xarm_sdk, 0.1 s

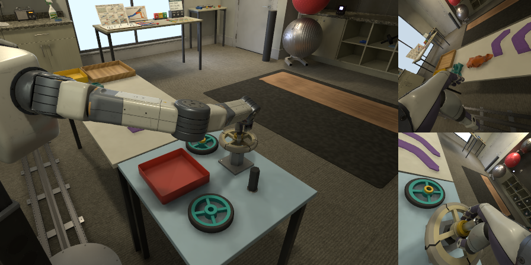R 591 -577 153, 0 0 -100, 96 28 0, 40, tips 15 20 124, 25 76 125, 6 75 124, -10 40 63, -21 39 57. L 403 477 397, 0 0 -100, -100 0 0, 96, tips 15 12 123, 21 -106 124, 4 -106 125, -13 -107 122, -28 -104 102. Base. Camera -328 -791 765, 77 34 -54, 40 -92 0
right.set_servo_cartesian([590.5, -576.6, 153.3, 179.8, 0.0, 106.2])
right.set_gripper_position(351)
right.move_thumb(15.0, 20.5, 123.7)
right.move_index(24.5, 75.6, 124.8)
right.move_middle(6.0, 74.8, 124.2)
right.move_ring(-9.9, 40.2, 63.3)
right.move_little(-21.0, 39.5, 56.7)
left.set_servo_cartesian([403.4, 477.0, 397.0, -180.0, 0.0, -90.0])
left.set_gripper_position(850)
left.move_thumb(15.0, 12.0, 123.1)
left.move_index(21.1, -105.6, 124.2)
left.move_middle(4.0, -106.2, 125.3)
left.move_ring(-12.6, -106.9, 121.5)
left.move_little(-28.2, -104.4, 102.2)
base.move(0.0, 0.0, 0.0)

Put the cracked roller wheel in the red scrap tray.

right.set_servo_cartesian([591.4, -576.2, 164.3, 179.9, 0.0, 106.2])
right.set_gripper_position(222)
right.move_thumb(19.9, 61.1, 108.2)
right.move_index(21.5, 50.6, 118.8)
right.move_middle(5.9, 52.8, 117.2)
right.move_ring(-9.9, 40.3, 60.9)
right.move_little(-20.7, 40.0, 54.5)
left.set_servo_cartesian([404.0, 476.9, 396.9, -180.0, 0.0, -90.0])
